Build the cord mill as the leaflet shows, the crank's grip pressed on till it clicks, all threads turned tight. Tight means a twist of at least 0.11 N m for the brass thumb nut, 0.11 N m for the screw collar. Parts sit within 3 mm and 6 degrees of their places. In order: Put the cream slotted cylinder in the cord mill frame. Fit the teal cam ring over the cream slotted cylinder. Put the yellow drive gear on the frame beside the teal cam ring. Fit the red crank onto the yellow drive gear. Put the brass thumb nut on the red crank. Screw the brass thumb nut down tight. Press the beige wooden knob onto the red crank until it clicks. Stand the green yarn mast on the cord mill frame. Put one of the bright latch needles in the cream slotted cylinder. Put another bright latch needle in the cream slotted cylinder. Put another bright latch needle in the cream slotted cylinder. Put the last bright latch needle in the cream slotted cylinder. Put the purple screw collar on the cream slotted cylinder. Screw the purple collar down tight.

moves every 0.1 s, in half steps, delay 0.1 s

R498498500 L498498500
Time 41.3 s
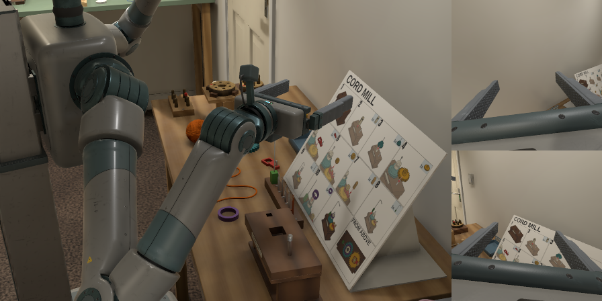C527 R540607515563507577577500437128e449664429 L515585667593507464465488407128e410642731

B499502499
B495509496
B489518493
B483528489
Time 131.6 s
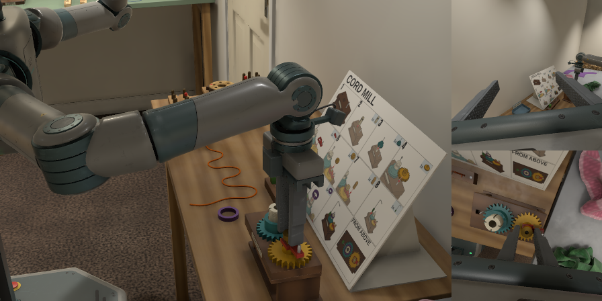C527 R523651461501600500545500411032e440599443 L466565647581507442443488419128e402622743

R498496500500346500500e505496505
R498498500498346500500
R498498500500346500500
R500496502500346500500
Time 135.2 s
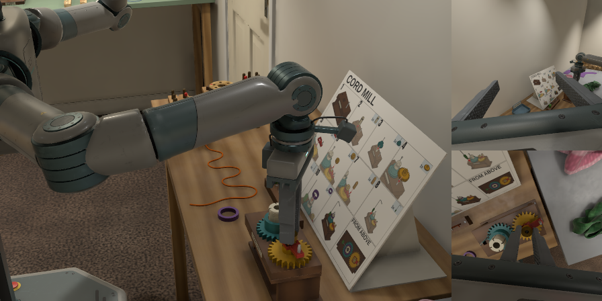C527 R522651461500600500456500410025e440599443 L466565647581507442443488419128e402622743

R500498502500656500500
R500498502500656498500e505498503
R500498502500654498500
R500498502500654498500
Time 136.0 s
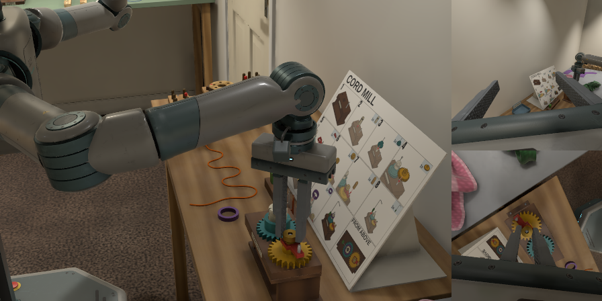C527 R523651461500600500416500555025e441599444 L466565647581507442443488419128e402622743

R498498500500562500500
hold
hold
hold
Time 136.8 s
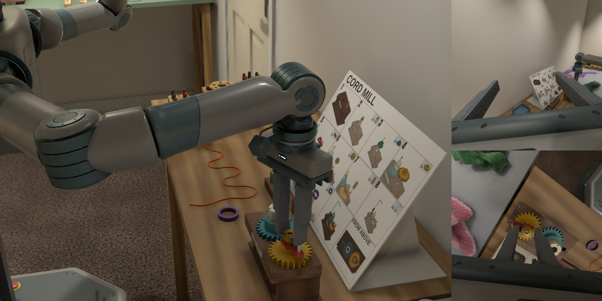C527 R523652461499600500434500575035e441598444 L466565647581507442443488419128e402622743

R496496501500354500500
R496496501500350500500
R496498501500348500500e502500502
R496498501500348500500
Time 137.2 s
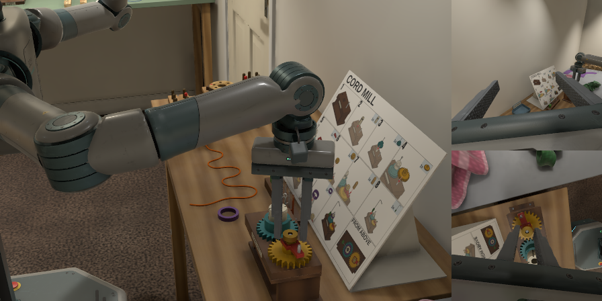C527 R523651461500600500400500507032e441599444 L466565647581507442443488419128e402622743

R496498501500348500500
R496498501500350498500
R496498501500350498500e500498500
R498498498500350498500
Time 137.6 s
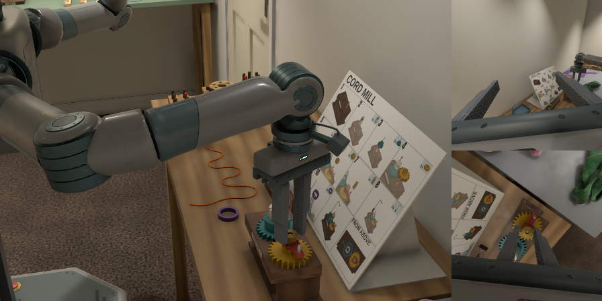C527 R523652461500600500427500431032e441599443 L466565647581507442443488419128e402622743

R498496500500348500500
R498498500500348500500
R498498500500348500500
R498498500500348500500
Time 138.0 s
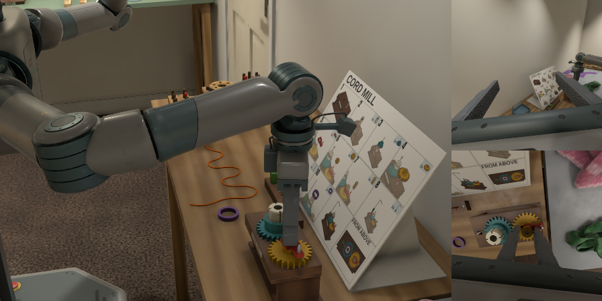C527 R523652461500600500502500400032e440599443 L466565647581507442443488419128e402622743

R498498498500348498500e502496502
R498496500500348498500
R498498500500348498500
R498498500500360500500
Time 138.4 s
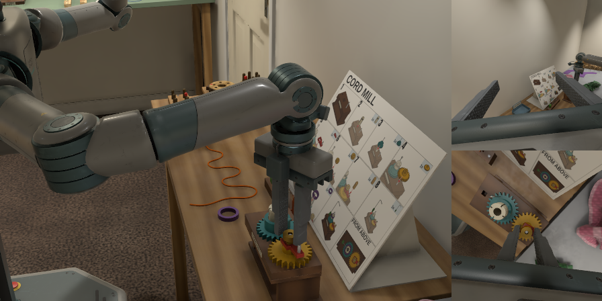C527 R523652461501600500575500434032e440599443 L466565647581507442443488419128e402622743

R498498500500400500500
R498498500500444500500
hold
hold
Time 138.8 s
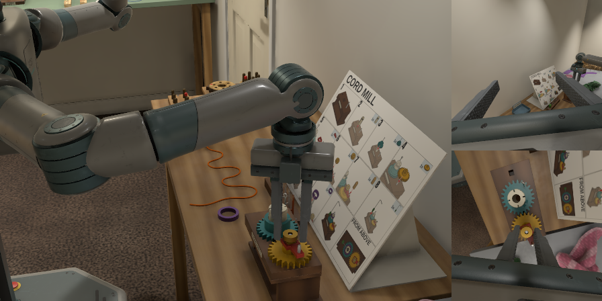C527 R523652461500600501598500482032e440599443 L466565647581507442443488419128e402622743

hold
R498496502500502500485
R498496502500506500500
R498496502500518500500
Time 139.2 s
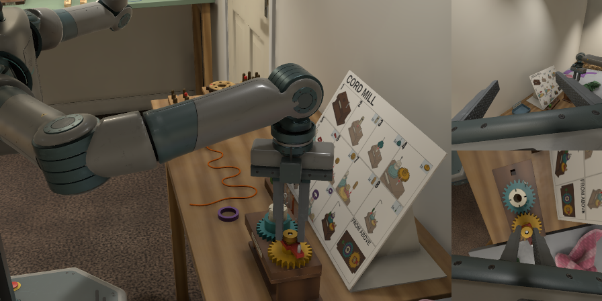C527 R523652461500600501599500483025e440600443 L466565647581507442443488419128e402622743

R498496502500556500500
R498498502500596500500
R498498502500628500500e505494503
R498498502500642500500
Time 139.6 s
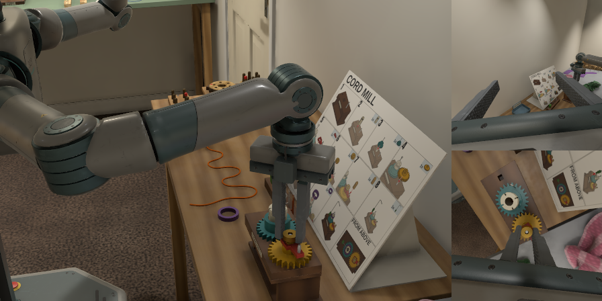C527 R523652461501600501588500452025e440600443 L466565647581507442443488419128e402622743

R498498502500648500500
R498498502500650500500
R498498502500650500500
R498498502500650500500
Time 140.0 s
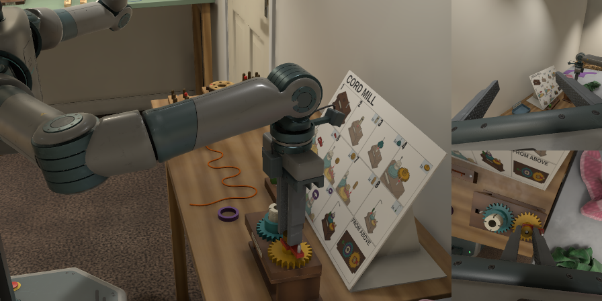C527 R523652461501600500527500404025e440599443 L466565647581507442443488419128e402622743

R498498502500650500500e507496505
R498498502500650500500
R500498502500650500500
R500498502500650500500
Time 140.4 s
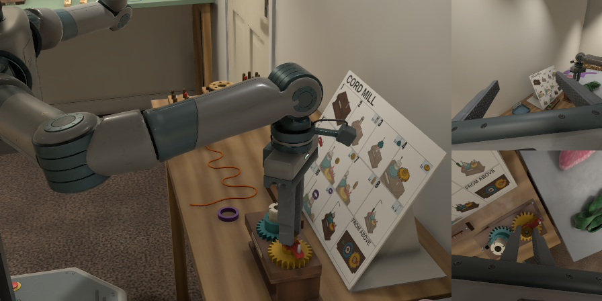C527 R523652461500600500448500415025e440599443 L466565647581507442443488419128e402622743

R500498502500650498500
R500498502500648498500e500494502
R500498502500648498500
R500498502500642500500
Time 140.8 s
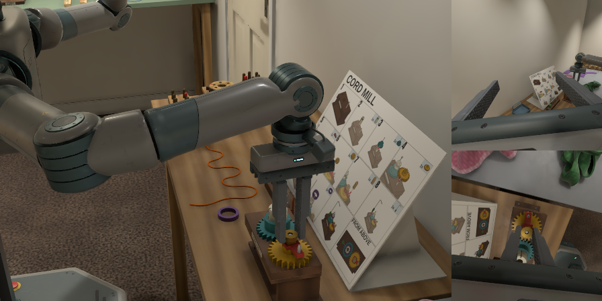C527 R523652461500600499402500480025e441599444 L466565647581507442443488419128e402622743

R500498502500604500500
R500498502500560500500
R500498500500524498500
hold
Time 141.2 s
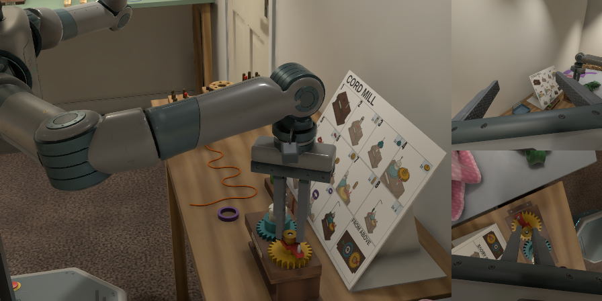C527 R523652461499600500406500534023e441598444 L466565647581507442443488419128e402622743

hold
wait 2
R500498500500530498500
R500498500500556500500
R500498500500558500500
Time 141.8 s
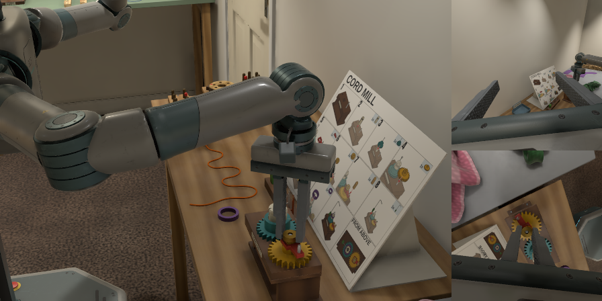C527 R523652461500600499407500538023e441598444 L466565647581507442443488419128e402622743

hold
hold
R498498500500506498504
hold
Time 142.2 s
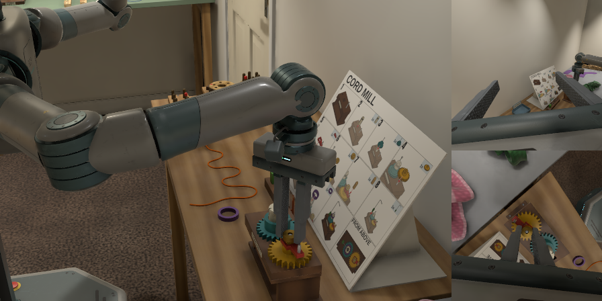C527 R523652461499600500419500559024e441599444 L466565647581507442443488419128e402622743

hold
hold
R498498500500502500500
hold
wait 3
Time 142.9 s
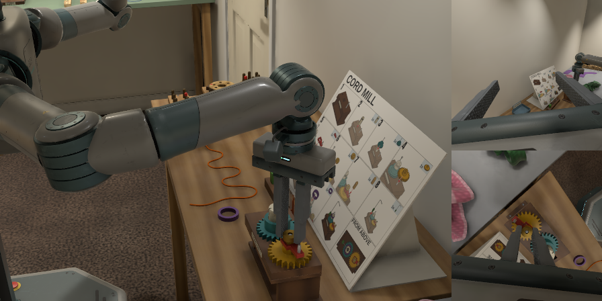C527 R523652461500600500419500559024e441599444 L466565647581507442443488419128e402622743

hold
R498498498
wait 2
R498498498500534500500
R500498498500560500500
R500498498500560500500
R500498500
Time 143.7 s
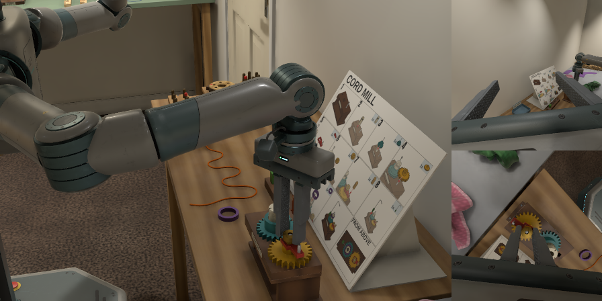C527 R523652461499600500431500572025e441599444 L466565647581507442443488419128e402622743

hold
hold
hold
R500498500500502498500
hold
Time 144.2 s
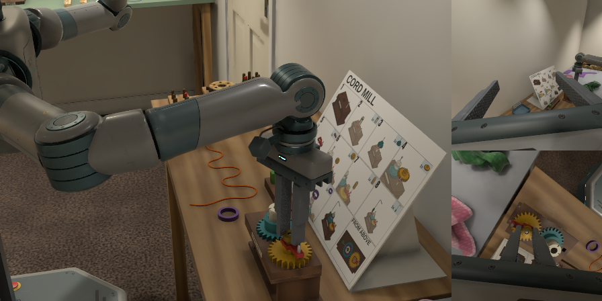C527 R523652461499600500439500579025e441599444 L466565647581507442443488419128e402622743

hold
R500498500500502498510
R500498500500502500506
R498498500500500500500
hold
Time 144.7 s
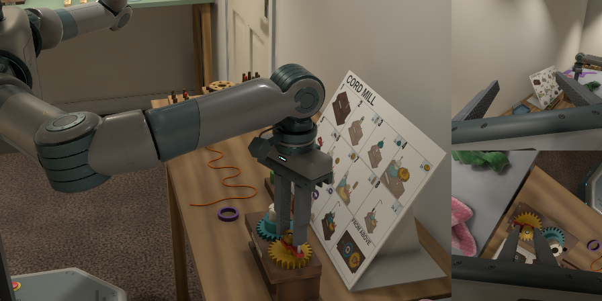C527 R523652461500600500440500580031e441599444 L466565647581507442443488419128e402622743

R497486507
R497466515500496500500e503480507
R497442539500488500500e513470516
R494422576500474500500
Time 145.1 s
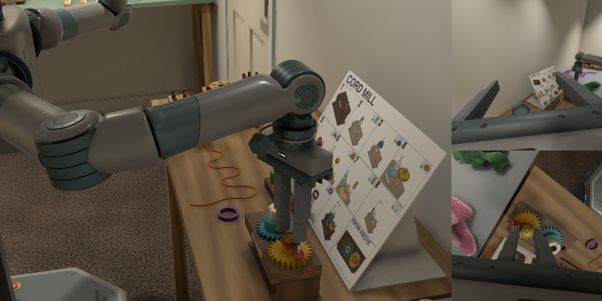C527 R523650462500600500439500579031e441598444 L466565647581507442443488419128e402622743

R493416615500462500500
R492418644500454500500
R492434662500450500500
R491452671500448500500
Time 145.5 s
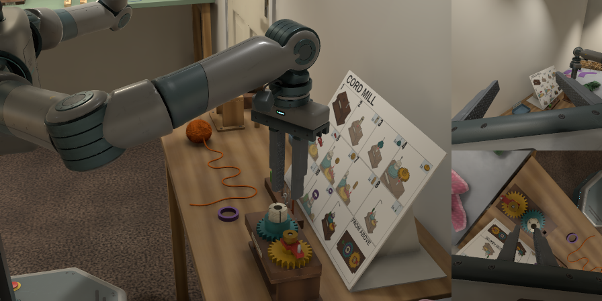C527 R523637479500600500424500565031e445593448 L466565647581507442443488419128e402622743

R490470677500448500500
R491482679500450500500e562474572
R491488681500450500500e566474581
R491490681500450500500e568474591
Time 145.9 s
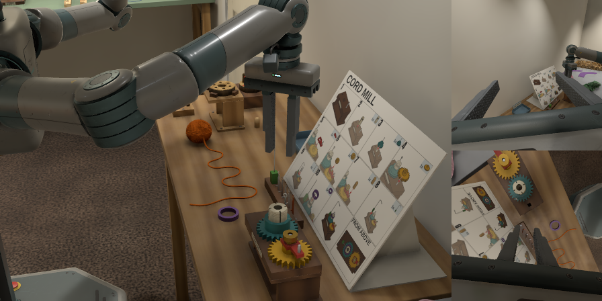C527 R522632507500600499409500542031e454588457 L466565647581507442443488419128e402622743

R492492683502450500500e569480599
R491494681502450500500e567480606
R491496681502450500500
R489498681502450500500
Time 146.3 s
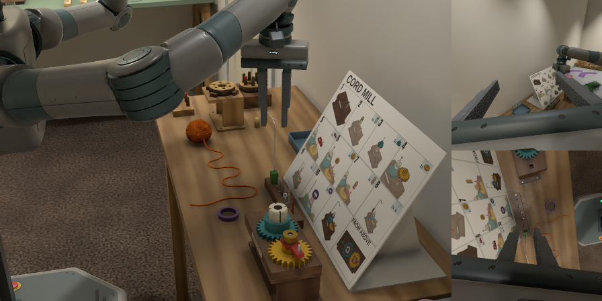C527 R521631536500600499401500515031e464584472 L466565647581507442443488419128e402622743

R489502681502450500500
R491504681502448500500
R491506681502448500500
R491508681500448500500
